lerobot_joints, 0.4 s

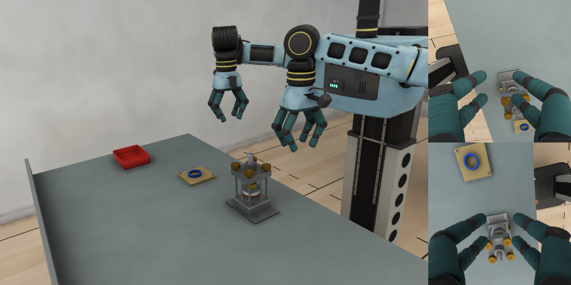R joints 98 37 -81 93 -83 103 69, 491 -143 247, 0 0 -100, -98 21 0, 34, tips 19 -25 131, 19 25 131, -19 25 131, -19 -25 131. L joints 97 36 -80 91 -85 104 44, 499 144 248, 0 0 -100, 98 -20 0, 34, tips 19 25 131, 19 -25 131, -19 -25 131, -19 25 131. Torso joints 715. Base. Camera 1025 622 530, -49 -79 -37, -83 55 -6
{"right_j1.pos": 97.6, "right_j2.pos": 36.6, "right_j3.pos": -81.4, "right_j4.pos": 92.6, "right_j5.pos": -83.1, "right_j6.pos": 102.7, "right_j7.pos": 69.3, "right_grip.pos": 30, "right_thumb_x.pos": 18.6, "right_thumb_y.pos": -24.8, "right_thumb_z.pos": 130.6, "right_index_x.pos": 18.6, "right_index_y.pos": 25.2, "right_index_z.pos": 131.2, "right_middle_x.pos": -18.6, "right_middle_y.pos": 25.2, "right_middle_z.pos": 131.2, "right_ring_x.pos": -18.6, "right_ring_y.pos": -25.2, "right_ring_z.pos": 131.2, "left_j1.pos": 96.5, "left_j2.pos": 35.6, "left_j3.pos": -80.1, "left_j4.pos": 90.5, "left_j5.pos": -84.5, "left_j6.pos": 103.5, "left_j7.pos": 44.2, "left_grip.pos": 30, "left_thumb_x.pos": 18.6, "left_thumb_y.pos": 24.8, "left_thumb_z.pos": 130.9, "left_index_x.pos": 18.6, "left_index_y.pos": -25.0, "left_index_z.pos": 131.0, "left_middle_x.pos": -18.6, "left_middle_y.pos": -25.0, "left_middle_z.pos": 131.0, "left_ring_x.pos": -18.6, "left_ring_y.pos": 25.1, "left_ring_z.pos": 131.0, "t1.pos": 715.1, "forward.pos": 0.0, "left.pos": 0.0, "turn_left.pos": 0.0}

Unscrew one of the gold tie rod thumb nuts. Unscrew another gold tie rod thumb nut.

{"right_j1.pos": 95.6, "right_j2.pos": 30.7, "right_j3.pos": -83.1, "right_j4.pos": 86.9, "right_j5.pos": -85.6, "right_j6.pos": 99.9, "right_j7.pos": 68.9, "right_grip.pos": 30, "right_thumb_x.pos": 18.6, "right_thumb_y.pos": -24.4, "right_thumb_z.pos": 130.8, "right_index_x.pos": 18.6, "right_index_y.pos": 24.6, "right_index_z.pos": 131.5, "right_middle_x.pos": -18.6, "right_middle_y.pos": 24.6, "right_middle_z.pos": 131.5, "right_ring_x.pos": -18.6, "right_ring_y.pos": -24.6, "right_ring_z.pos": 131.5, "left_j1.pos": 94.5, "left_j2.pos": 31.8, "left_j3.pos": -81.4, "left_j4.pos": 90.0, "left_j5.pos": -86.2, "left_j6.pos": 100.8, "left_j7.pos": 47.1, "left_grip.pos": 30, "left_thumb_x.pos": 18.6, "left_thumb_y.pos": 24.5, "left_thumb_z.pos": 131.4, "left_index_x.pos": 18.6, "left_index_y.pos": -25.4, "left_index_z.pos": 131.1, "left_middle_x.pos": -18.6, "left_middle_y.pos": -25.4, "left_middle_z.pos": 131.1, "left_ring_x.pos": -18.6, "left_ring_y.pos": 25.4, "left_ring_z.pos": 131.1, "t1.pos": 715.1, "forward.pos": -0.1, "left.pos": -0.2, "turn_left.pos": 0.0}
